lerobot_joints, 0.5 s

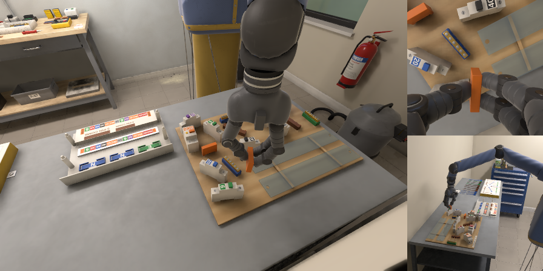R joints 106 12 -122 74 -63 22 74, 925 -24 1001, 2 4 -100, 18 98 5, 6, tips 0 -14 176, 15 14 178, -15 14 178. Torso joints 763. Base. Camera 1186 -134 1337, -70 1 -71, 5 100 -3
{"j1.pos": 105.7, "j2.pos": 12.2, "j3.pos": -121.8, "j4.pos": 74.3, "j5.pos": -63.3, "j6.pos": 21.9, "j7.pos": 74.2, "grip.pos": 4, "thumb_x.pos": 0.0, "thumb_y.pos": -13.9, "thumb_z.pos": 175.8, "index_x.pos": 15.2, "index_y.pos": 14.1, "index_z.pos": 177.7, "middle_x.pos": -15.2, "middle_y.pos": 14.1, "middle_z.pos": 177.7, "t1.pos": 763.3, "forward.pos": 0.0, "left.pos": 0.0, "turn_left.pos": 0.0}

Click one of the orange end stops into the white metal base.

{"j1.pos": 110.0, "j2.pos": 24.8, "j3.pos": -123.5, "j4.pos": 92.4, "j5.pos": -61.9, "j6.pos": 17.8, "j7.pos": 67.0, "grip.pos": 0, "thumb_x.pos": 0.0, "thumb_y.pos": 12.3, "thumb_z.pos": 161.7, "index_x.pos": 15.2, "index_y.pos": -7.1, "index_z.pos": 168.2, "middle_x.pos": -15.2, "middle_y.pos": -7.2, "middle_z.pos": 168.2, "t1.pos": 764.1, "forward.pos": -0.1, "left.pos": 0.2, "turn_left.pos": 0.0}
